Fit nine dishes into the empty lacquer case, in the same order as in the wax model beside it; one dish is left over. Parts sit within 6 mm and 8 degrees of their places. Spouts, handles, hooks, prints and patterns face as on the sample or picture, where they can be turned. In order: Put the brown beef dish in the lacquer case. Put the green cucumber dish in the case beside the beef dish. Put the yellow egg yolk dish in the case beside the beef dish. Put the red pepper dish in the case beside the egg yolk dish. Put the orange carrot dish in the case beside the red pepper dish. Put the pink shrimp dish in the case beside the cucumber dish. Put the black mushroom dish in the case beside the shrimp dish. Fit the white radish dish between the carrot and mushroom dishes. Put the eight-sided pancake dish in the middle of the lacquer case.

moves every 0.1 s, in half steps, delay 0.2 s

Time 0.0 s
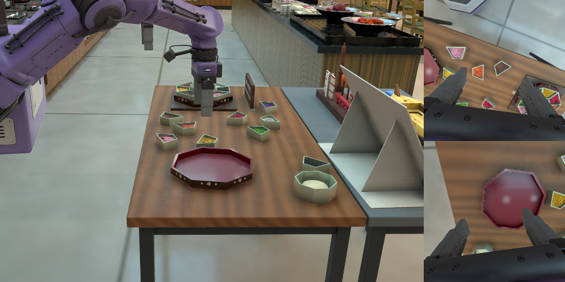C522 R498597547500600500479500598094e447523483 L449577649500600500479500598094e371549665

hold
B500500503
B502500510
B503500522
L499500502 B505500534
R500500504 B507500545
L496500503 B509500555
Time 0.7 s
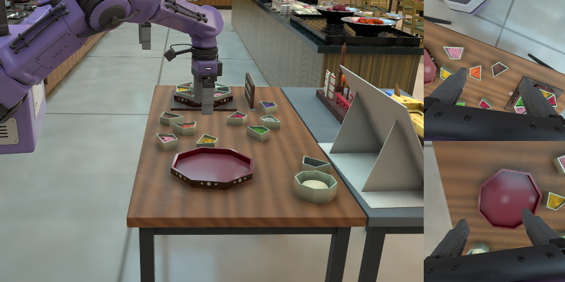C522 R498597552500600500476500597094e448523485 L445577652500600500476500597094e368549665

B510501564
R499500502 L499500502 B511501571
L496500502 B512501577
B512501581
R499500502 B513501585
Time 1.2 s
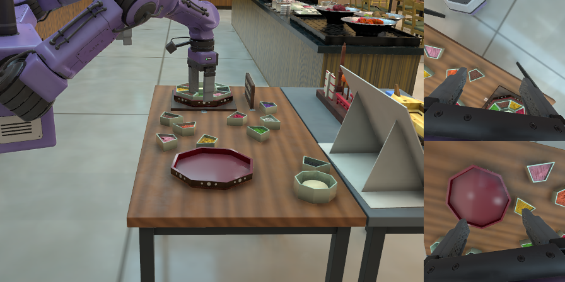C522 R495597582500600500456500590094e460523505 L422577669500600500456500590094e346549666

B513501587
B514501587
B513501586
B513501583
B512501579
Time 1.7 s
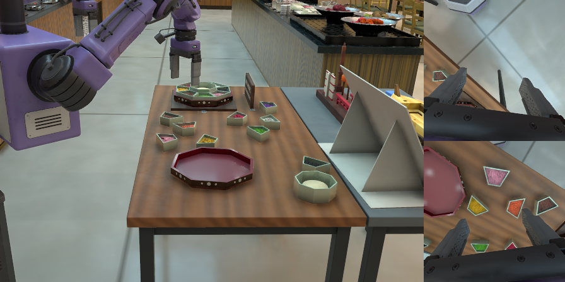C522 R480597621500600500432500573094e469523537 L385577683500600500432500573094e314549658

B511501573
B510501565
B509501557
L502498499 B507501547
R504500499 L504498499 B505501537
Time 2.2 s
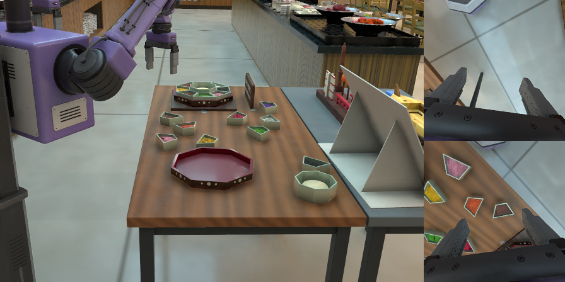C522 R459597651500600500416500554094e469523567 L351577686500600500415500553094e288549643

B504500525
L503498497 B503500514
R503500497 L504500501 B501500502
L504500501 B501500491
B503500479
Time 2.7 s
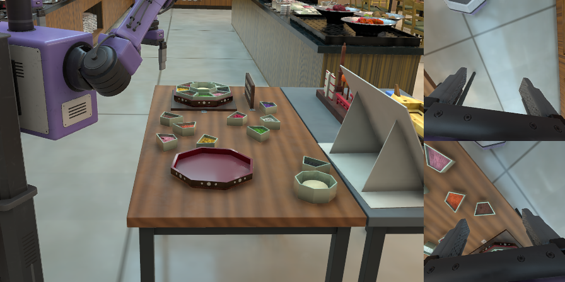C522 R449597660500600500411500545094e467523580 L338577685500600500411500545094e278549634

R503500497 L504498499 B505500467
B507500456
R506502500 B509500446
L504500501 B511500438
B511500430
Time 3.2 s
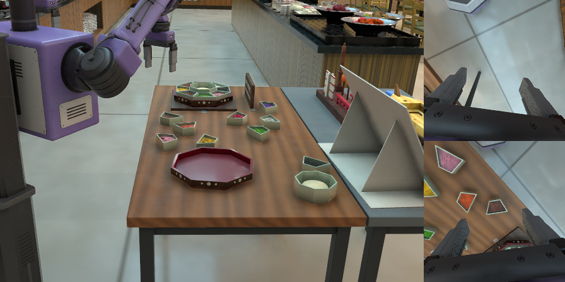C522 R461597654500600500415500553094e471523574 L354577690500600500415500553094e286549643

R501500497 L504500498 B512499423
B513499417
B514499414
R503500498 B514499412
B514499411
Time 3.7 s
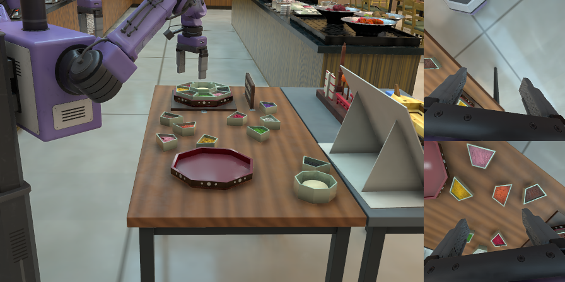C522 R490597634500600500432500573094e479523555 L395577696500600500431500573094e316549667

B514499412
B514499415
B514499420
B513499425
R499500502 B511500432
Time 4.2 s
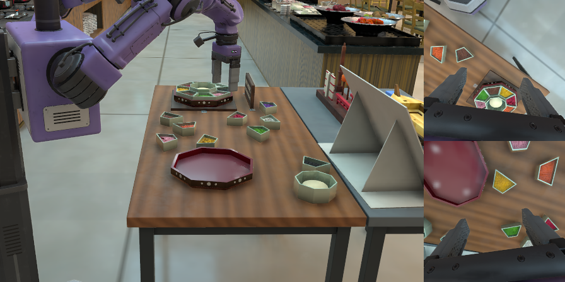C522 R516597602500600500456500590094e482523530 L443577689500600500456500590094e359549685

B509500441
B508500451
L495498502 B507500461
R498498504 B505500472
B503500483
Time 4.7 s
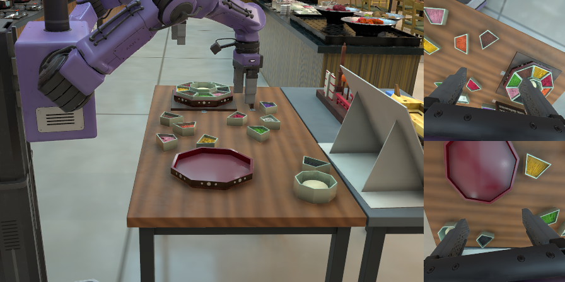C522 R527597576500600500476500597094e479523511 L475577676500600500475500597094e394549689

R497498505 L497500503
R497498503
hold
hold
hold
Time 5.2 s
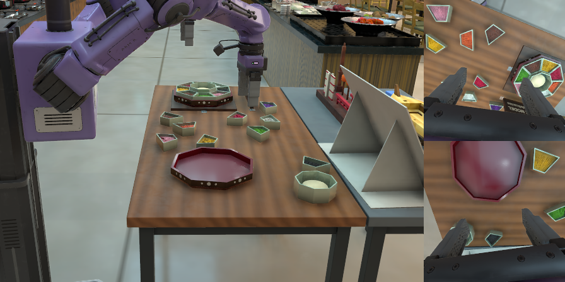C522 R529597571500600500480500598094e478523507 L481577673500600500480500598094e403549689

hold
hold
hold
R502500486500504500500 L496512498500504500478
R508500468500510500500 L492530494500512500500
R515500437500520500500 L484562491500524500500
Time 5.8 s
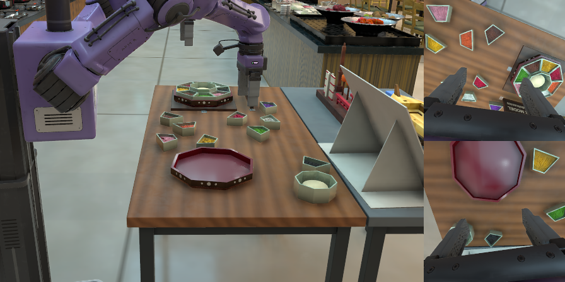C522 R529597571500600500480500598094e478523507 L480577673500600500479500598094e403549689

R518500410500528500500 L477588488500534500500
R524498388500534500500 L470612484500540500500
R525500375500538500500e484486423 L467622481500546500500
R527500370500540500500e481488426 L467626481500548500500
R527500370500540500500e479490429 L467628481500548500500
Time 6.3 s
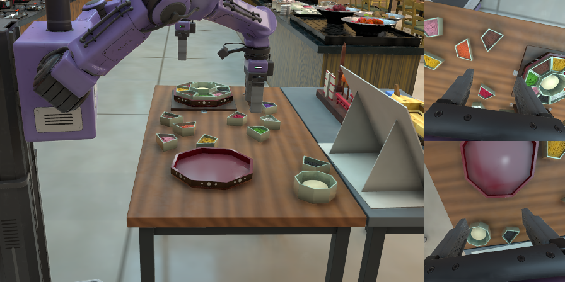C522 R532597555500600500497500600094e477522497 L476593671500600500500500600072e398556691

R528500374499540502500 L467628481500548500500
R525500384499536502500 L467628481500548500500
R519500408497528501500 L467622481500546500500
R514500434498520499500 L470614484500542500500
R507498464 L475590487498534499500
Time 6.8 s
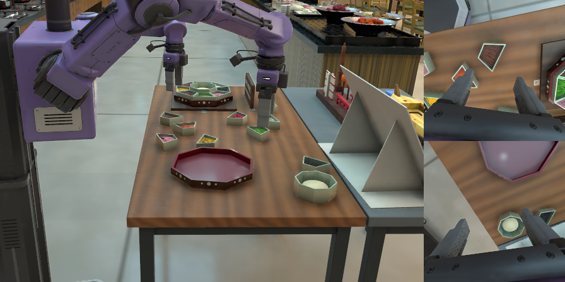C522 R538597529500600501525499597094e473520482 L469620667500600500535500594072e390567692

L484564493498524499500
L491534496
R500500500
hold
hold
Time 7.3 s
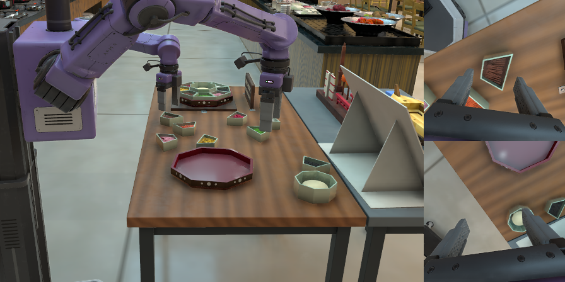C522 R539597522500600500531500595094e472521477 L465636665500600500553500585072e386572691

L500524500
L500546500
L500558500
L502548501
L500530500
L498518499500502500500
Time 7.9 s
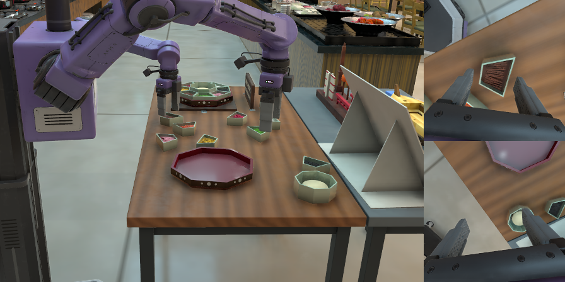C522 R539597522500600500531500595094e472521477 L465642665500600500552500585072e387572691

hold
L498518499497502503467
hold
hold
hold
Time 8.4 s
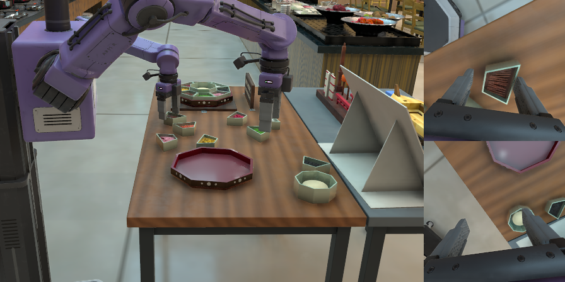C522 R539597522500600500531500595094e472520478 L466643665502600502553497585062e388571691

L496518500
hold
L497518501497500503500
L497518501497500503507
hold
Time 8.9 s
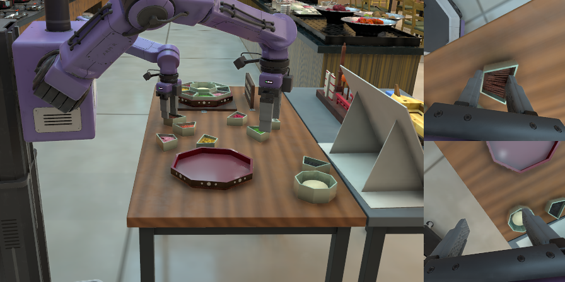C522 R539597522500600500531500595094e472521478 L466643664501600502553498585043e388571692

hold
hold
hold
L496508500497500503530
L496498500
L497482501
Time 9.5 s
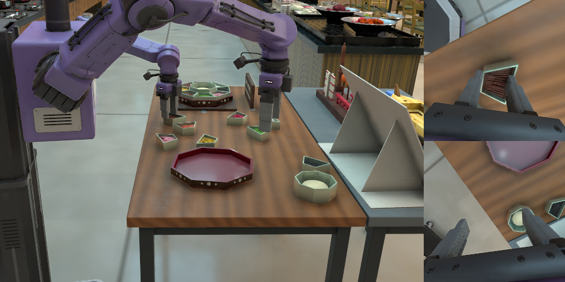C522 R539597522500600500531500595094e472521478 L466644664501600501553498585057e388571692

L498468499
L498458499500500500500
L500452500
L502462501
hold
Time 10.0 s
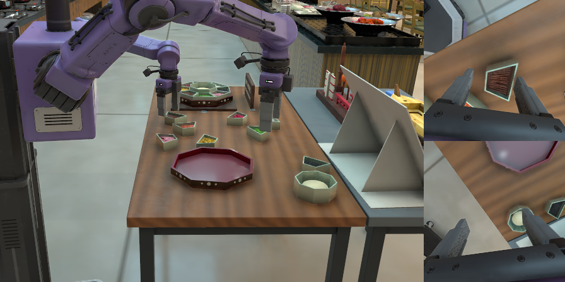C522 R539597522500600500531500595094e472521478 L465639665500600500553500585073e387572691

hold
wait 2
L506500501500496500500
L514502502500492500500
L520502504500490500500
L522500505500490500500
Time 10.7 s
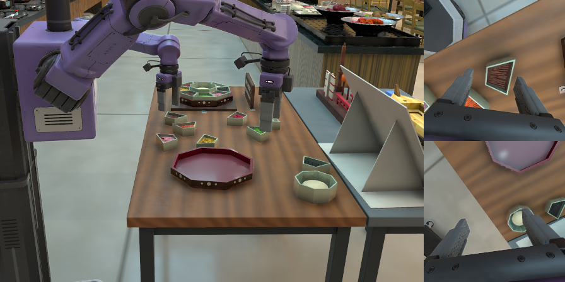C522 R539597522500600500531500595094e472521478 L466636665500600500553500585073e386572691

L515500505500492500500
hold
hold
hold
L500524500
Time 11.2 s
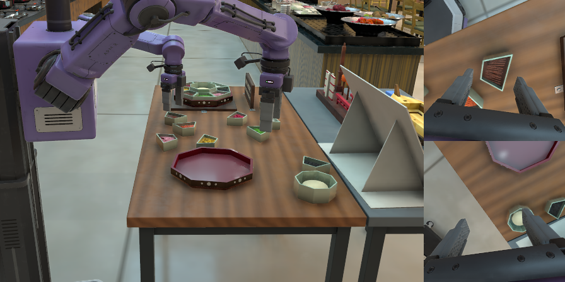C522 R540597522500600500531500595094e472521478 L469636665500600500547500588073e390569692

L500546500
L498558499
L498550499
L500530500
L500516500
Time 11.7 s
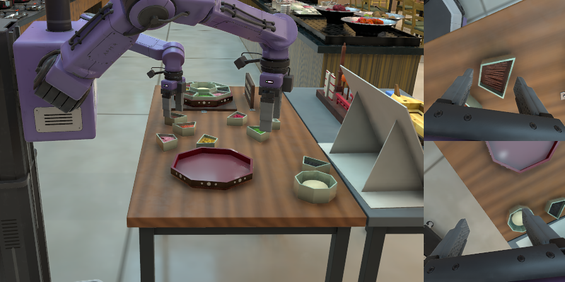C522 R539597522500600500531500595094e472521478 L469643666500600500547500588073e392569692

hold
L500502500
hold
L500500500500500500466
hold
hold
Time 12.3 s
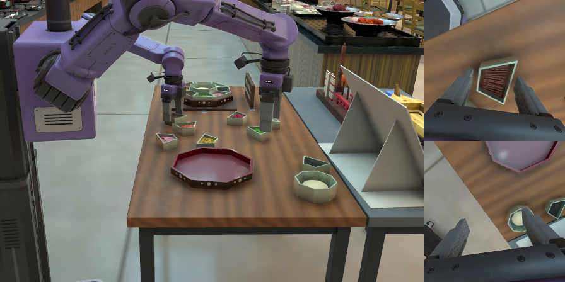C522 R539597522500600500531500595094e472521478 L469646666500600500547500588073e393569692

hold
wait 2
L498488499
L500474496500502500500
L502456486501510498500
L506444472500524500500
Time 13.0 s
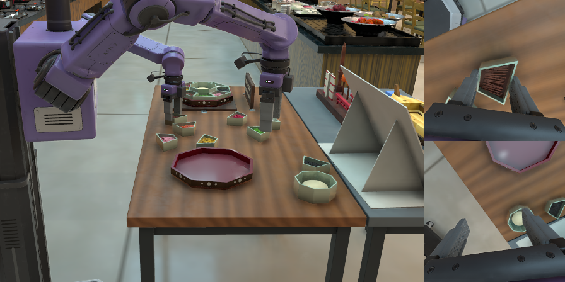C522 R540597522500600500531500595094e472521478 L469645666500600500547500588054e393569692

L510446448500546500500
L515456428500566500500
L517472409500580500500
L519484403500586500500
L519492399500588500500
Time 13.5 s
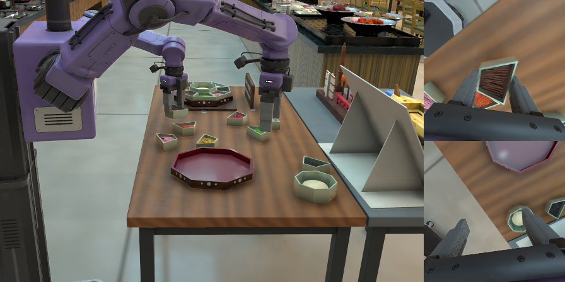C522 R539597522500600500531500595094e472521478 L471635657500600500570500572054e395566692

L519496399498590499500
L519498399498590499500
L519500399498592499500e590468470
L519500399498590499500
L520500397498590499500
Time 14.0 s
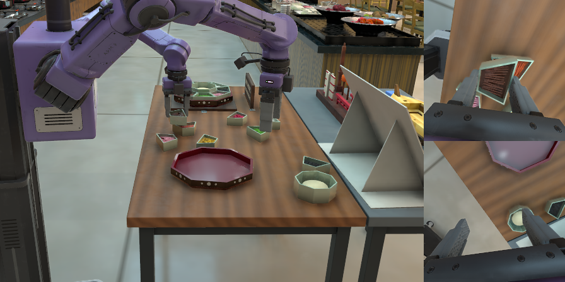C522 R539597522500600500531500595094e472521478 L475634636500600500599500515054e412556689

L520498397498590499500
L520500397500590500500
L520498397498592499500
L519500399498590499500
L521498400498590499500
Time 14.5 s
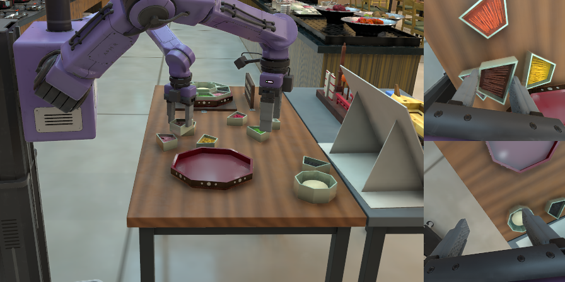C522 R539597522500600500531500595094e472521478 L479634614500600501587500451054e432549680

L519500399498590499500
L520500397498592499500
L520500397498590499500
L521500398499590497500
L521500398499590497500
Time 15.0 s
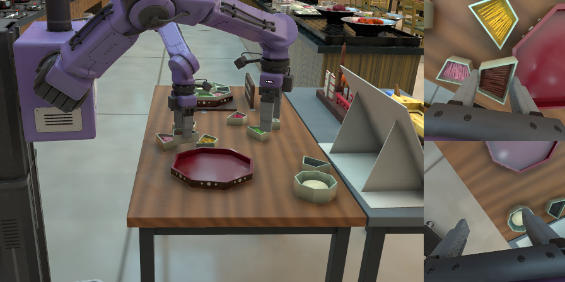C522 R539597522500600500531500595094e472521478 L483634593500600500538500408054e449547665

L521500398498590499500
L519502399498590499500
L521502400498590499500
L521502400498590499500
L519502403498584499500
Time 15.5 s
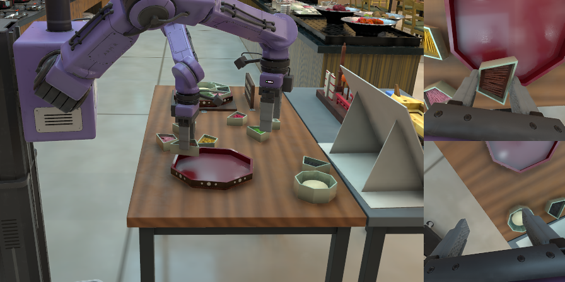C522 R540597522500600500531500595094e472521478 L487634572500600500474500404054e460547647

L517504413498576499500
L513506436499558497500
L510508458499538497500
L504506480501518498500
L503502493500508500500
